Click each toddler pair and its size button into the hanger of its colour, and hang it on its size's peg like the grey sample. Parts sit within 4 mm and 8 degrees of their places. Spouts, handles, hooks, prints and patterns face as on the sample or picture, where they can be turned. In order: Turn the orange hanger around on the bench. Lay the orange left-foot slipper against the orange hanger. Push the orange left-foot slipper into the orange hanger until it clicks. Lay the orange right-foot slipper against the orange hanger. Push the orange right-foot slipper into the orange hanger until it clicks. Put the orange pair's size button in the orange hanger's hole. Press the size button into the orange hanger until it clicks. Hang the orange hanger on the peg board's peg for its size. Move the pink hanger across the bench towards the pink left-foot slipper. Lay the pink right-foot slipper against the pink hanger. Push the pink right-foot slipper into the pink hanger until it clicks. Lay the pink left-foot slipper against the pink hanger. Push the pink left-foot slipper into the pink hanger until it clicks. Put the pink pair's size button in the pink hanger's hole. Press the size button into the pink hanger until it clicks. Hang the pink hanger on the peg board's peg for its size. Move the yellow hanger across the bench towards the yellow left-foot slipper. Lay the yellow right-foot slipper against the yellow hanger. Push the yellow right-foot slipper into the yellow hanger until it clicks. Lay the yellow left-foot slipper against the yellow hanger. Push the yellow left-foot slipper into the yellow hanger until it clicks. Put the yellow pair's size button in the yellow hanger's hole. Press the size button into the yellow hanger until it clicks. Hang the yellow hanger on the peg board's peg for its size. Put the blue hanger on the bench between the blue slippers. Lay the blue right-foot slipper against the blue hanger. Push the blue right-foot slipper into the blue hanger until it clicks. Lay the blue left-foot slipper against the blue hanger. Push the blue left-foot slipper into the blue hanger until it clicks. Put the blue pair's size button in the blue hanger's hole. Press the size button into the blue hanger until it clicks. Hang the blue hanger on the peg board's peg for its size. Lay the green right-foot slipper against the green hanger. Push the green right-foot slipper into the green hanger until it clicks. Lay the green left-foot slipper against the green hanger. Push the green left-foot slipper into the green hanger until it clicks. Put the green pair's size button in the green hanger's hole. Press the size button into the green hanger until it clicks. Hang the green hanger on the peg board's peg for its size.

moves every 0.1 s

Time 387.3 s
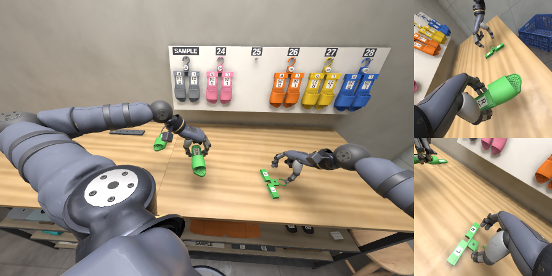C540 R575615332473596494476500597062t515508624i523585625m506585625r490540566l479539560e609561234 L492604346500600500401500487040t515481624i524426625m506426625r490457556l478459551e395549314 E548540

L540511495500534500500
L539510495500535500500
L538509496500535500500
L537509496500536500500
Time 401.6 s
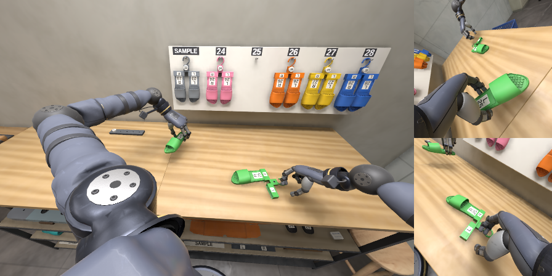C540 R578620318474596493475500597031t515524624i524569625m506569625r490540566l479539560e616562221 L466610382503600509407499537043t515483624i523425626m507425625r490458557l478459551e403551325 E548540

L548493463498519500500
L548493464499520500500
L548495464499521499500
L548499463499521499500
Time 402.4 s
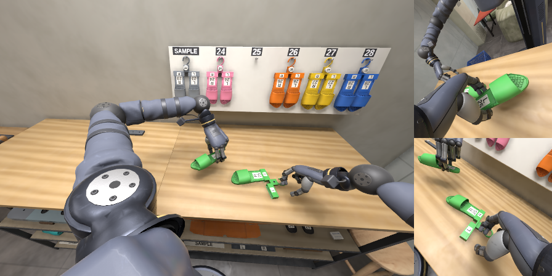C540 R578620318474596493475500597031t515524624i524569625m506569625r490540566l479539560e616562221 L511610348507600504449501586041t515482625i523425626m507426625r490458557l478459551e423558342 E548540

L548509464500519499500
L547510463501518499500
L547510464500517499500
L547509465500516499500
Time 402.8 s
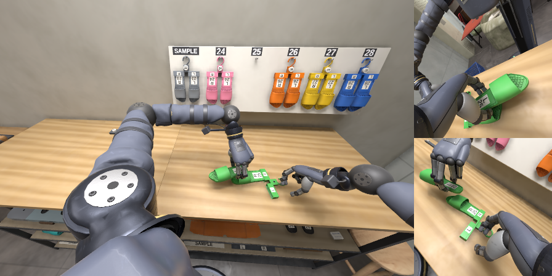C540 R578620318474596493475500597031t515524624i524569625m506569625r490540566l479539560e616562221 L532615332509600502474501597041t515482625i523426626m507426625r490458557l478459551e444562351 E548540

L543508467500513499500
L537507471501510499500e544505505
L529505477500508498500e536503502
L520504485500505499500e526504500
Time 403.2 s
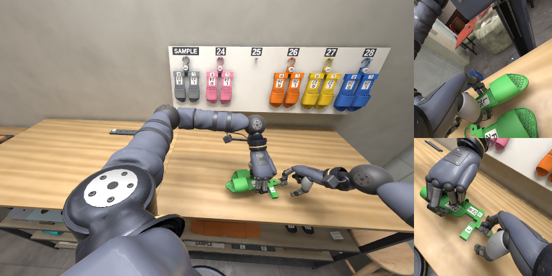C540 R578620318474596493475500597031t515524624i524569625m506569625r490540566l479539560e616562222 L547618320510599501489500599041t515482625i523426626m507426625r490458557l478459551e464566354 E548540

L511503491e514502500
L504501496500501499500
hold
hold
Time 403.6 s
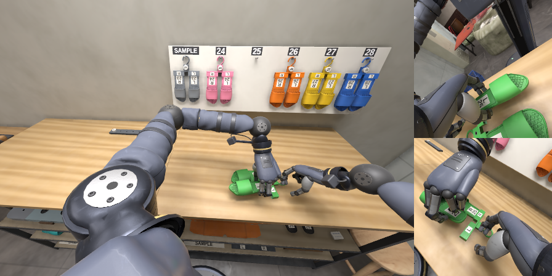C540 R578620318474596493475500597031t515524624i524569625m506569625r490540566l479539560e616562221 L549618319511599501491500600041t515482625i523426626m507426625r490458557l478459551e468566354 E548540

hold
hold
R498508499 L501510500500499502500
R496515498 L501520499500499503500
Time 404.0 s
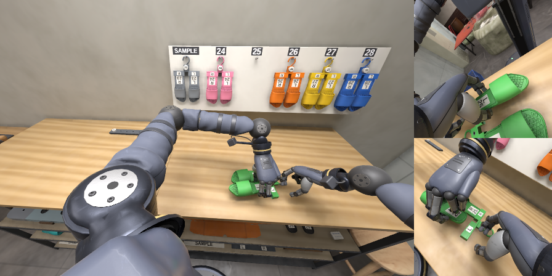C540 R577622318474596493475500597031t515524624i524569625m506569625r490540566l479539560e616562222 L549621319509600501490500599041t515482625i523426626m507426625r490458557l478459551e469566354 E548540

R495519498 L502524498500500504500
R495519499 L502523499500500503500
R496515499 L503516501
R497510499 L504508502500500501500
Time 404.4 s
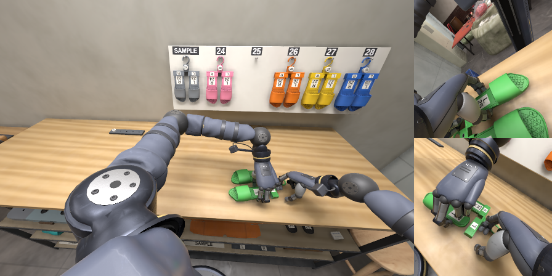C540 R575629317474596493475500597031t515524624i524569625m506569625r490540566l479539560e615566222 L550629319506600501490500599041t515482625i523425626m507426625r490458557l478459551e471570353 E548540

L506502501
L507501500t500488498i500506499m499505499r499499499l500499499
L508500501
L507500501
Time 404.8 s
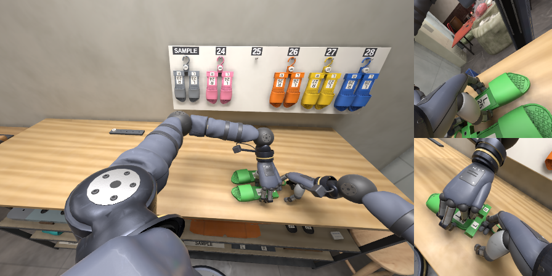C540 R575630317474596494475500597031t515524624i524569625m506569625r490540566l479539560e615567222 L553629319505600501490500599044t515484625i524424626m506425626r490457556l478458551e475571352 E548540

L507499501
L507499501
L508500500
L507500500
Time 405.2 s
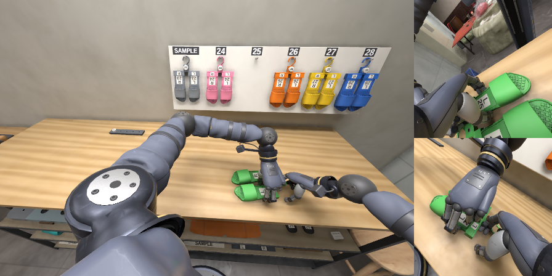C540 R575630317474596494475500597031t515524624i524569625m507570625r490540566l479539560e615567222 L556629319505600501490500599047t515486625i524424626m506424626r490457556l478458550e478571352 E548540

L504500500
hold
Ri501500501
Rm499500501
Lt499487499i500506499m500506499
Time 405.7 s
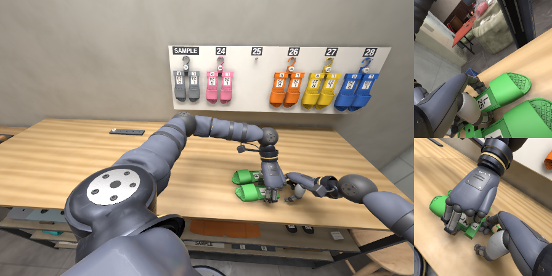C540 R576629317474596494476500597030t515524624i523569626m506569625r490540566l479539560e615567222 L557630319505600501490500599050t515488625i524422626m506423626r490457556l478458550e479572352 E548540

R498501500 L500500500t500495500i500502500m500502500
Ri501501500 L499500499t500499500i499500500m500499500
Rm501500500 Lt500501500i500498500m500498500
L500498500t500502500i500497500m500497500
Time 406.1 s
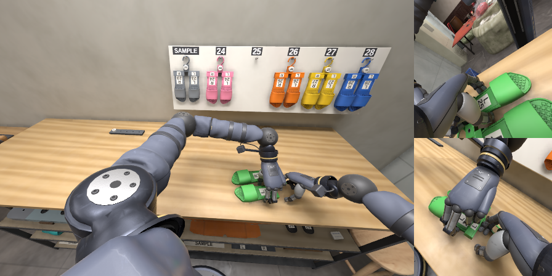C540 R575630317474596494475500597030t515524624i524569626m506569625r490540566l479539560e615567222 L557630319505600501490500599054t516490625i524420626m506421626r490457556l478458550e478572352 E548540

L500492500t500503500i500496500m500496500
Rm500501500 L499484500m500496499r500502504l501502504e499489502
L496475501t499499499m500498499r500501504l500501503
Rm500502500 L491470502i500500499r500502507l501502505
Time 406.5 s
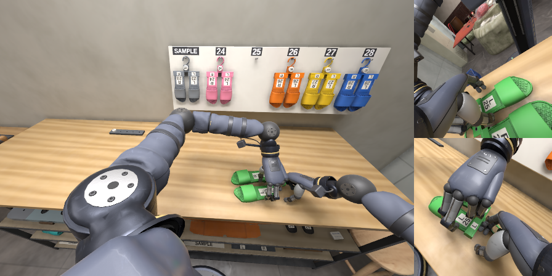C540 R575630317474596494475500597030t515524624i524569626m506569625r490540566l479539560e615567222 L556622320505600501490500599059t515491625i524417626m506417625r490458559l478459554e477568353 E548540

L476477505500500499500r500500504l500501503
L462488509500500498500t500499500r500500503
L454496511500500498500r500500502l500500502
L454500511500500498500r500500502
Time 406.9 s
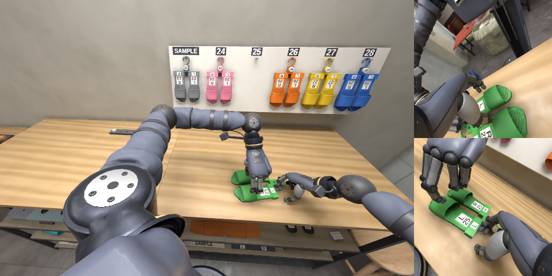C540 R575630317474596494475500597030t515524624i524569626m507569625r490540566l479539560e615567222 L540617323508600501490500599057t515489624i524417625m506417625r490459564l478461557e462565354 E548540

L455502511r500500502l501500502e454492495
Rm500501501 L457506510500501499500
L466517508r500501501l501500501
L477528505r500501501l500500501
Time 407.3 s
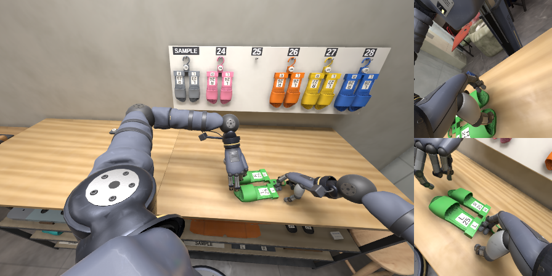C540 R575630317474596494475500597031t515524624i524569626m506569625r490540566l479539560e616567222 L523622327510599501490500600057t515489624i524417625m506417625r490459565l479461559e443563351 E548540

L489529502
L498523501
L505514500500500500500
L509507500
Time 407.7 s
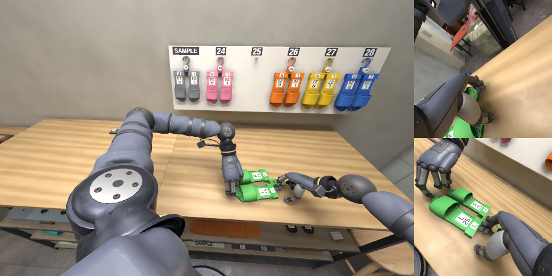C540 R575630317474596494475500597030t515524624i524569626m507569625r490540566l479539560e615567222 L523630327510599501490500600057t515489624i524417625m506417625r490460566l478461559e442566350 E548540

L512502501
Rm499501501 L514501502
Rm499501501 L515501503i499501501
L517501503
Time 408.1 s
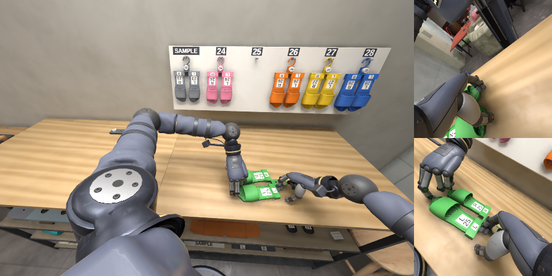C540 R577630317474596494476500597029t515524624i522567625m506569626r490540566l479539560e616567222 L527630328509600500492501600058t515489624i525416625m509416625r490460566l478461559e447568351 E548540

R496501500499499501500 L518501503
Ri502504500 L520501503i498501500m496502500
L521501503m494503500
Ri503506501 L523501503i498502500m492504500
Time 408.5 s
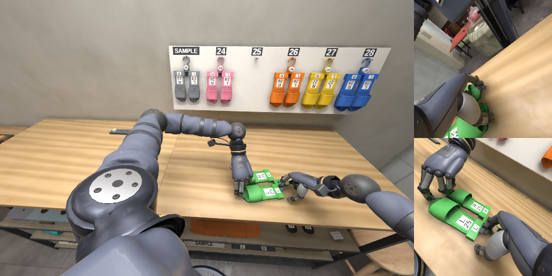C540 R578629318475597494477500597028t515524624i520565624m506569626r490540566l479539560e616567222 L531630328508600499493501600059t515489624i524417626m512414625r490460566l478461559e453569352 E548540

Ri504508502 L524501504m491505500
Ri505509502m501502500 L524501504t499496500i499502500m492504500
Ri507510503 L521501504t499491500i499504500m492507500r500500498l501500498
Ri508511503 L517501504t499486498i499506499m492510499r500500497
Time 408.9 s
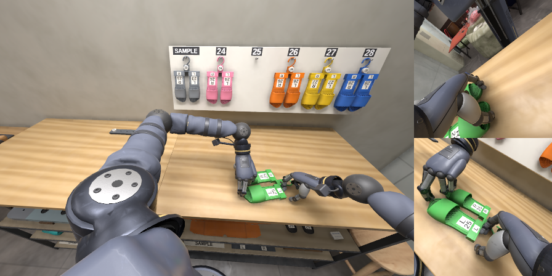C540 R580629318476597495478500598028t515524624i519564624m507570626r490540566l479539560e616566221 L535630329507600500495501600059t518487625i525418626m516410625r490460565l479461558e457570353 E548540

Ri509513503 L509501503l501499497e497497500
Ri509514503 L502501501t498488499r500500497e489497499
Ri510515503 L496501500t497493500r500500497l501500498e488496499
Ri510516503 L493501500t497497500i500499501m489511500l500500498e485498498
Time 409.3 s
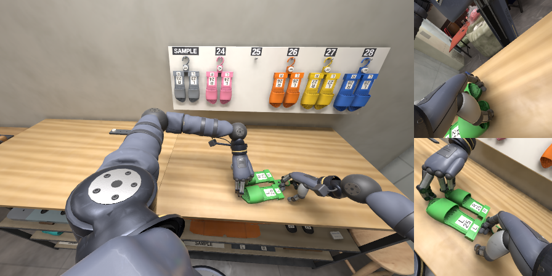C540 R579630318475597494477500597029t515524624i522565625m507570626r490540566l479539560e616566222 L531630329509600501494500600053t517484624i523423625m516409625r490460561l479460555e453568353 E548540

Ri510516502m500500499 L491501500t498498500i500497501r500500497l500500498e483499497
Ri510515501 L490501500t499500500m491509501r500499498l500499498e483498497
Ri509513501m500499500 L489501500t499501500i501496500m493507500l500500499e483497497
L488501500t499502500r500499501l500500501e485496497
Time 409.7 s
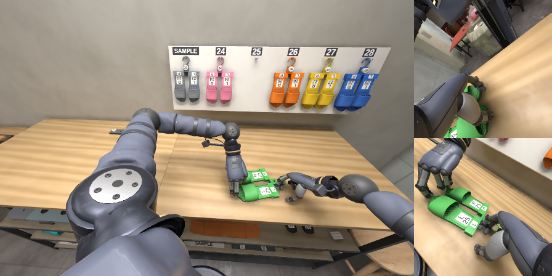C540 R577630317474596494476500597033t515524624i528574626m507570625r490540566l479539560e615567222 L525630328510600501492500600051t516485624i523421625m510416625r490459559l478460553e447567351 E548540

Ri506508501 L488501499t499505500i501496500m498502500r500500507l501502506
Ri503504500 L488501499i501496500m498501500
Ri501501500m499500500 L492501499m497500500l500501504
Ri498498500 Lt500501500i501497501
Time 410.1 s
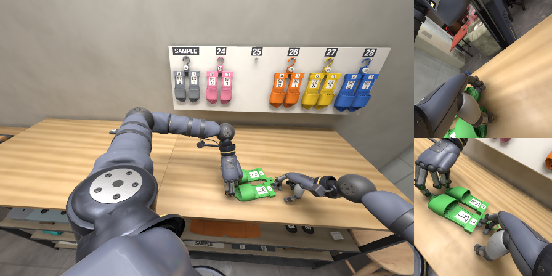C540 R575630317474596493475500597035t515524624i531579626m506569625r490540566l479539560e615567222 L522630328510599501491500600056t515489624i523418625m507417625r490459566l479461559e442566350 E548540

Ri497496500m500501501 Lm498500500
Ri497494500m500501501
Ri496494499
Ri495495499
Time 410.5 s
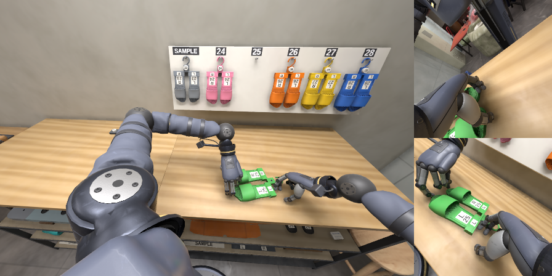C540 R575630317473596493475500597032t515524624i527572626m506569625r490540566l479539560e615567222 L522630328510599501490500600057t515489624i524418626m505417625r490459566l478461559e442566350 E548540

R501498500i496497499 L499499500t500495500i500504500m501505500
R503490500i498498500e502492498 L498491500
R505479501e502485500 L498480500t500495500m501505500
R508468501499502499500 L498471499t500496500i500505500m500505500
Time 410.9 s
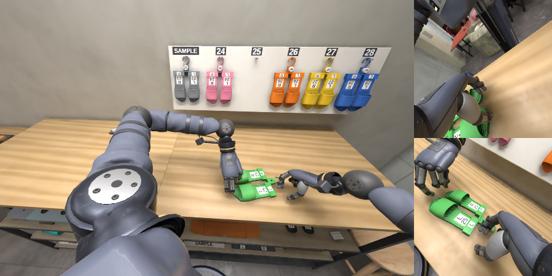C540 R577624317473596493475501597031t515524624i524569626m506570626r490540566l479539560e616565222 L521625327510599501490500600047t515484624i524422626m506423625r490459566l478461559e440565350 E548540

R515465497498505497500 L498469499t500496500i500505500
R530471486495511493500 L498475499t500499500i500501500m500501500
R542479476493517490500 L498483500t500494499i500503499m500503499r500500499l501499499
R548485471493521488500e507463475 L500492500t500499500i500502500m500501500r500501500l501500500
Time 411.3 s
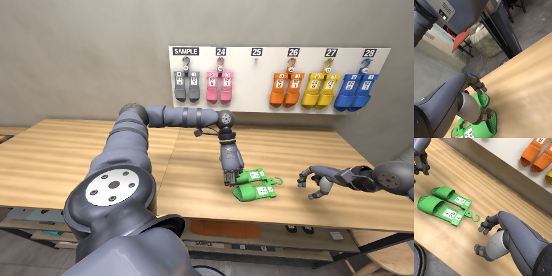C540 R591613310483598490495510599031t515524624i524569626m506570626r490540566l479539560e619552216 L520615327510599501490500600038t515480624i524426625m506427625r490459566l479461559e439562349 E548540

R549489469492523486500 Lt500496500i500504500m500502500r500500499
R549492470492525484500 Lt500501500i500499500m500499500r500500501
R549496470494526483500 Lt500501500i500499500m500499500
R550501470495526482500
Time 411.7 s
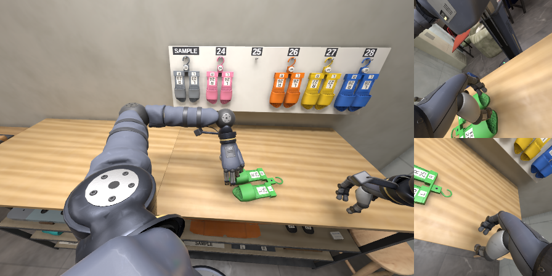C540 R614610296501599483536515592031t515524624i524569626m506570626r490540566l479539560e620539206 L520615327510599501490500600038t515480624i524426625m506426625r490460566l479461559e439562349 E548540

R550506469496525482500e500489489 L500500499
R549510470497524483500e500494492
R546511472498521485500e501499493
R540510476499516487500e502503493
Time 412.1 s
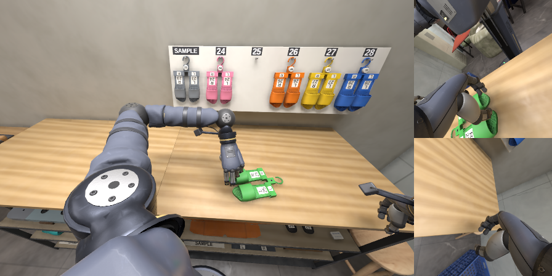C540 R635613284517596477567506574031t515524624i524569626m506570626r490540566l479539560e620536201 L520615327510599501490500600039t515480624i524426626m506426625r490460566l479461560e439562349 E548540

R532508481500511490500e502504494
R523507486500507494500
R515504491500504496500
R506502496
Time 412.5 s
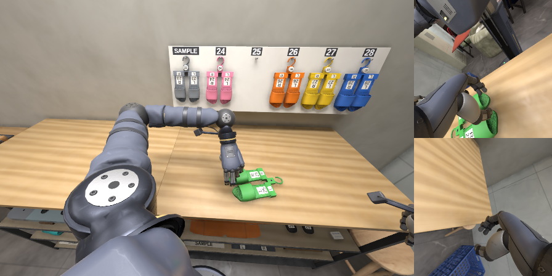C540 R644615278523594475574500568031t515524624i524569626m506570626r490540566l479539560e621538199 L520615327510599501490500600039t515480624i524426626m506426625r490460566l479461560e439562350 E548540

R501501499
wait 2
Ri500501500m500500499
Rt500494502i499509502m500493495
Rt500484502i497518502m499479480
Rt500473500i495526500m499477465
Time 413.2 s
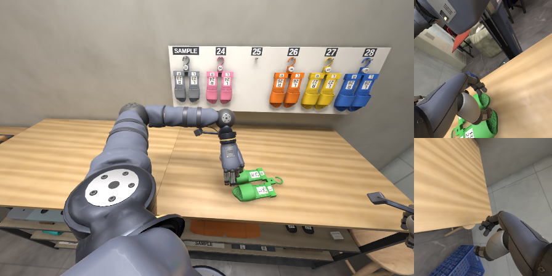C540 R644615278523594475574500568037t515517626i523579628m505560618r490540566l479539560e621538199 L520615327510599501490500600039t515480624i524426626m506426625r490460566l479461560e439562349 E548540

Rt500472498i495526497m501484459
Rt500480497i494517496m501494473
Rt500489497i496509497m501500487
R500500500500501500500t500496499m500500495
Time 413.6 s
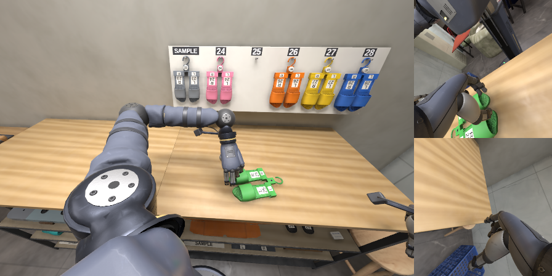C540 R644615278523594475574500568070t515490623i516605624m506544578r490540566l479539560e621538199 L520615327510599501490500600039t515480624i524426625m506426625r490460566l479461560e439562349 E548540

Rm500500497
hold
B500500503
B500500508
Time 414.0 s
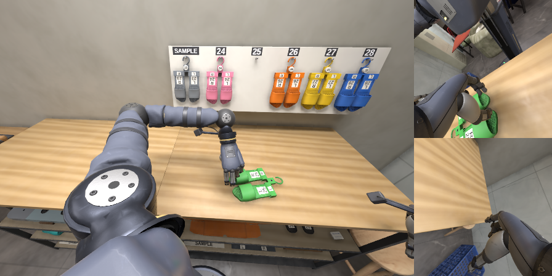C540 R644615278523594475574500567072t515488623i515606624m506544575r490540566l479539560e621538199 L520615327510599501490500600039t515480624i524426625m506426625r490460566l479461560e439562349 E548540

B500500513
R499499500 B500500517
B500500522
L499500500 B500500527
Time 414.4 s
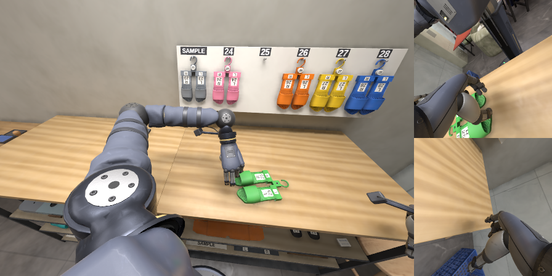C540 R644615278523594475574500567072t515488623i515606624m506544575r490540566l479539560e621538200 L520615327510599501490500600039t515480624i524426626m506426625r490460566l479461560e437562349 E548540

R500500501 B500500531
B500500535
B500500540
B500500545
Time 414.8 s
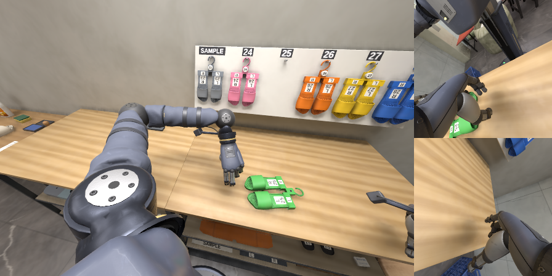C540 R644615278523594475574500567072t515488623i515606624m506544575r490540566l479539560e621538199 L520615327510599501490500600039t515480624i524426626m506426625r490460566l479461560e439562349 E548540

B500500549
B500500552
R499500500500499500500 L499500500 B500500555
B500500559
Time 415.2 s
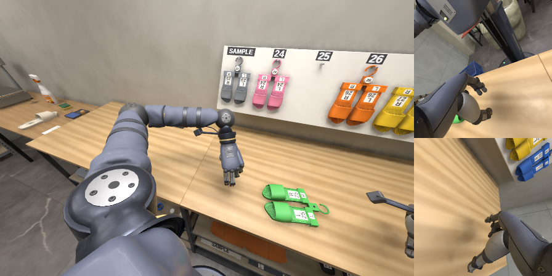C540 R644615278523594475574500567072t515488623i515606624m506544575r490540566l479539560e621538199 L520615327510599501490500600039t515480624i524426625m506426625r490460566l479461560e438562349 E548540

B500500563
B500500567
R499499501 B500500569
L499499500500499500500 B500500572
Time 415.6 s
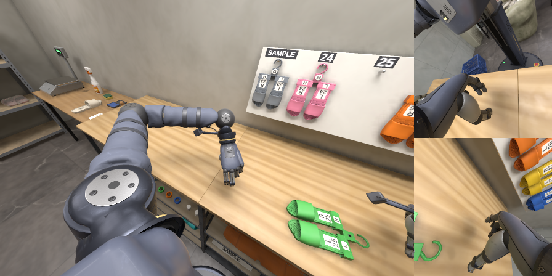C540 R644615279523594475574500568072t515488623i515606624m506544575r490540566l479539560e621538199 L520615327510599501490500600039t515480624i524426626m506426625r490460566l479461560e438562349 E548540

B500500574
L500500500 B500500577
L500500500 B500500579
R500500500 B500500581
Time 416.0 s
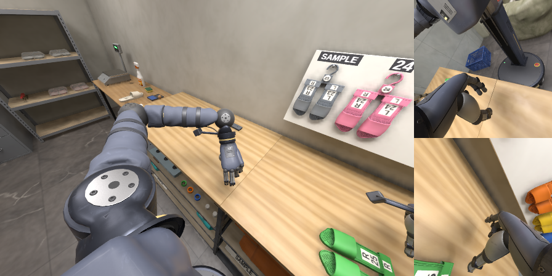C540 R644615279523594475574500568072t515488623i515606624m506544575r490540566l479539560e621538199 L520615327510599501489500599039t515480624i524426626m506426625r490460566l479461560e438562349 E548540

B500500583
B500500584
B500500585
B500500586
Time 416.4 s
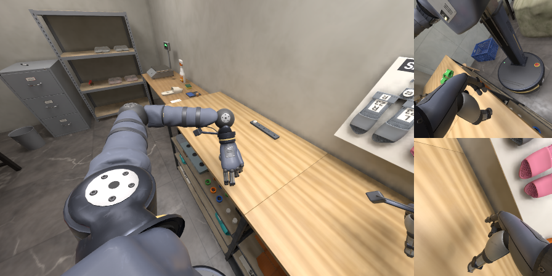C540 R644615279523594475574500568072t515488623i515606624m506544575r490540566l479539560e621538199 L520615327510599501489500599039t515480624i524426626m506426625r490460566l479461560e438562349 E548540

B500500587
B500500587
B500500587
B500500587
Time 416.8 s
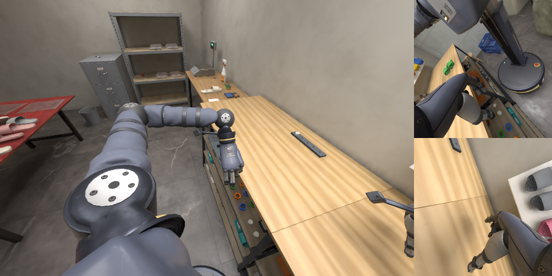C540 R644615279523594475574500568072t515488623i515606624m506544575r490540566l479539560e621538199 L520615327510599501489500599039t515480624i524426626m506426625r490460566l479461560e438562349 E548540

B500500586
B500500585
B500500584
B500500583
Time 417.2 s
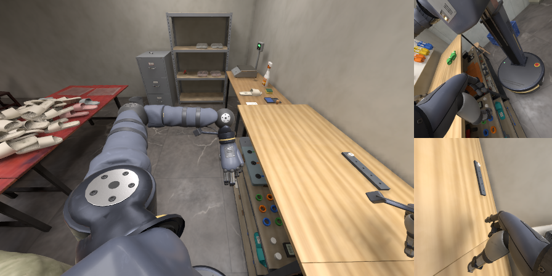C540 R644615279523594475574500568072t515488623i515606624m506544575r490540566l479539560e621538199 L520615327510599501489500599039t515480624i524426626m506426625r490460566l479461560e438562349 E548540

B500500582
B500500580
B500500577
B500500574
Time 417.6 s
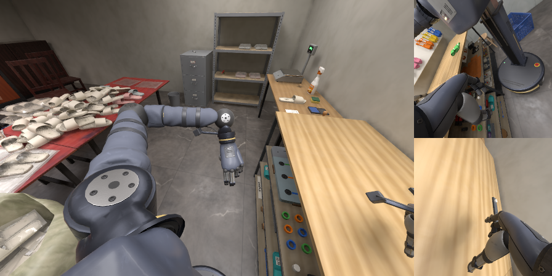C540 R644615279523594475574500568072t515488623i515606624m506544575r490540566l479539560e621538199 L520615327510599501489500599039t515480624i524426625m506426625r490460566l479461560e438562349 E548540

B500500572
B500500569
B500500566
R500500499 B500500563
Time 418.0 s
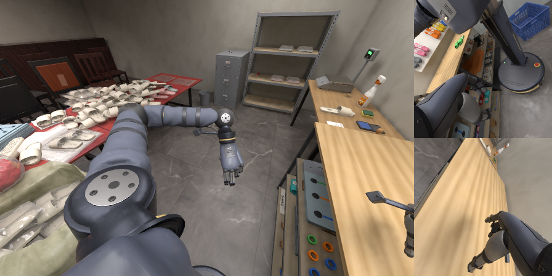C540 R644615279523594475574500568072t515488623i515606624m506544575r490540566l479539560e621538199 L520615327510599501489500599039t515480624i524426626m506426625r490460566l479461560e438562349 E548540

B500500560
B500500556
B500500552
B500500548
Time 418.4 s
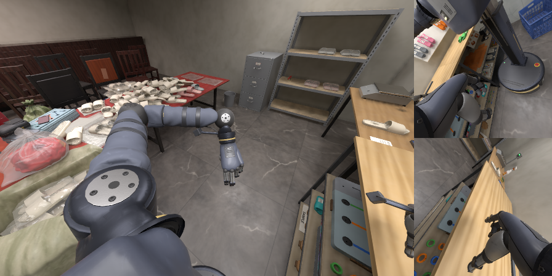C540 R644615279523594475574500568072t515488623i515606624m506544575r490540566l479539560e621538199 L520615327510599501489500599039t515480624i524426626m506426625r490460566l479461560e438562349 E548540

B500500544
L501500500 B500500539
R501500499 B500500535
B500500531
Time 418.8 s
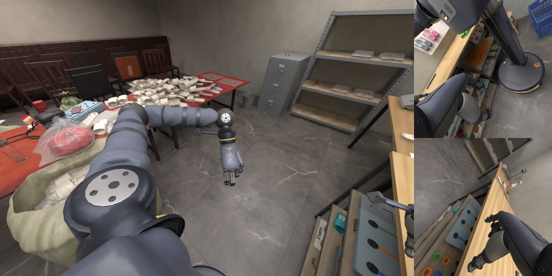C540 R644615278523594475574500568072t515488623i515606624m506544575r490540566l479539560e621538199 L520615327510599501489500599039t515480624i524426626m506426625r490460566l479461560e438562349 E548540

B500500527
B500500521
R500500499 B500500516
R500500498500501500500 L501500499500501500500 B500500512
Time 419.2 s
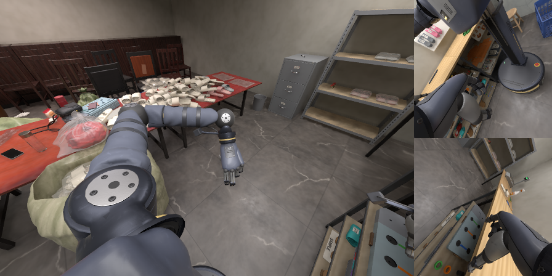C540 R644615278523594475574500568072t515488623i515606624m506544575r490540566l479539560e621538199 L520615327510599501489500599039t515480624i524426625m506426625r490460566l479461560e438562349 E548540

B500500508
B501500503
B510500500
B524500499
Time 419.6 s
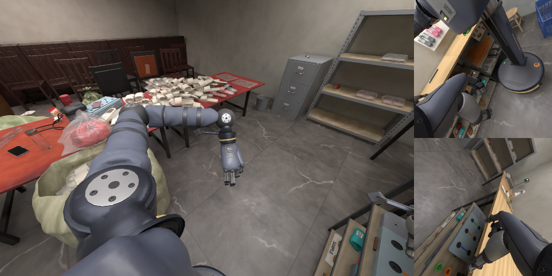C540 R644615278523594475574499567072t515488623i515606624m506544575r490540566l479539560e622538199 L520615328511599501490500600039t515480624i524426626m506426625r490460566l479461560e440562350 E548540

B539500499
B550500499
B555500500
B553500500
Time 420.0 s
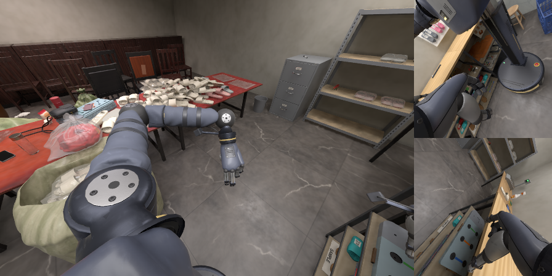C540 R644616278523594475574500567072t515488623i515606624m506544575r490540566l479539560e621538198 L520615327510599501490500600039t515480624i524426626m506426625r490460566l479461560e438562349 E548540

R499498499 B546500500
B535500500
B521500500
B507500496
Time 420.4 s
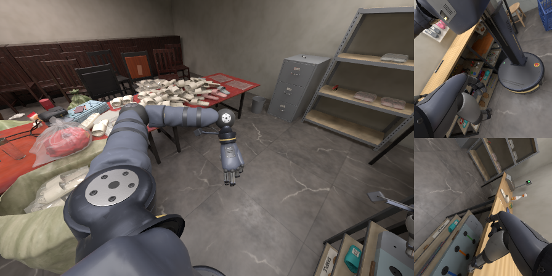C540 R644616278523594474574500567072t515488623i515606624m506544575r490540566l479539560e620538198 L520615327510600501490500600039t515480624i524426626m506426625r490460566l479461560e438562349 E548540

B500500483
B499500465
R501500497 L501499498 B499500450
B500500442
